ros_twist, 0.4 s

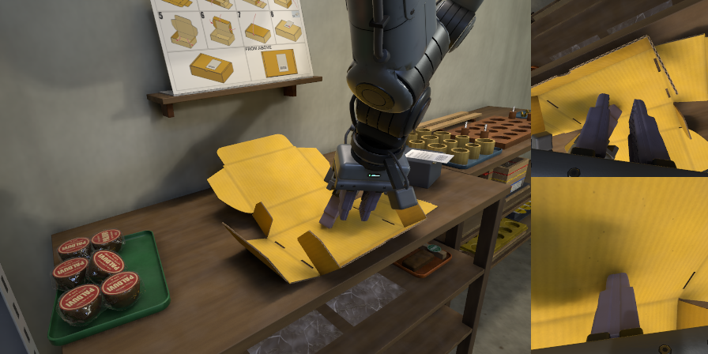R 329 150 20, 30 36 -88, -17 93 32, 0. L 213 267 130, 33 -26 -91, 78 62 11, 24. Base. Camera 2 729 390, 61 -70 -36, -77 -63 -7

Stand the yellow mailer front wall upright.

right_twist: {linear: {x: -0.001, y: -0.001, z: -0.019}, angular: {x: 0.00, y: 0.00, z: 0.00}}
right_gripper: {position: 0.000}
left_twist: {linear: {x: -0.055, y: -0.063, z: -0.046}, angular: {x: 0.26, y: -0.21, z: -1.15}}
left_gripper: {position: 0.024}
cmd_vel: {linear: {x: 0.000, y: 0.000}, angular: {z: 0.000}}
